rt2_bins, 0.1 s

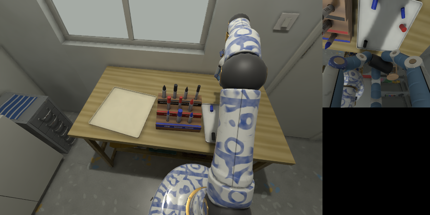R 570 -79 266, -21 -13 -97, -25 -95 18, 22, tips 0 -17 146, 16 9 146, -18 10 146. Base. Camera 15 161 751, 61 8 -79, 13 -99 0

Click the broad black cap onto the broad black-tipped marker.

0 128 133 128 128 133 142 242 128 128 128 128 128 128 128 128 128 128 128 128
